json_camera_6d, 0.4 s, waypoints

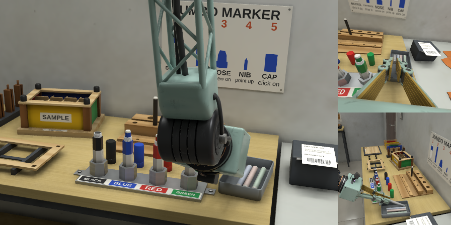R 138 107 1024, 31 21 93, 93 14 -34, 11. Camera 508, 2 -94 -33
{"arm": {"position": [0.138, 0.107, 1.024], "rotation": [0.204, -0.967, 0.150, 0.929, 0.143, -0.342], "gripper": 0.011}}

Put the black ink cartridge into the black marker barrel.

{"arm": {"position": [0.138, 0.107, 1.024], "rotation": [0.204, -0.967, 0.150, 0.929, 0.143, -0.342], "gripper": 0.028}}
